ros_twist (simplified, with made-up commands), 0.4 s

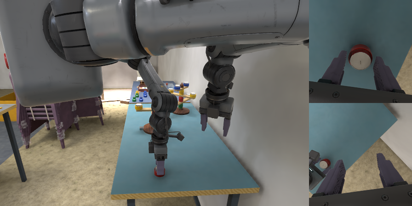R 432 -217 1054, 23 10 -97, 42 -91 0, 62. L 319 -55 836, 1 0 -100, -50 -87 -1, 53. Base. Camera -52 -558 1336, 53 78 -33, 83 -56 1

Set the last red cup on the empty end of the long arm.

right_twist: {linear: {x: 0.000, y: 0.000, z: 0.000}, angular: {x: 0.00, y: 0.00, z: 0.00}}
right_gripper: {position: 0.062}
left_twist: {linear: {x: 0.002, y: 0.000, z: -0.005}, angular: {x: -0.05, y: -0.08, z: 0.00}}
left_gripper: {position: 0.062}
cmd_vel: {linear: {x: 0.000, y: 0.000}, angular: {z: 0.000}}
